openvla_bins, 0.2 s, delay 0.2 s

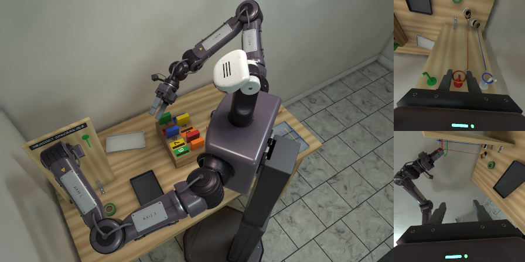R -172 -69 1255, -45 88 -11, 19 22 96, 66. L -494 104 1185, -30 12 95, -85 42 -32, 34. Base. Camera 1454, 1 -59 -81

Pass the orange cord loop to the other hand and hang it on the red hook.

128 128 128 128 128 128 152 124 124 134 128 128 128 69 128 128 128
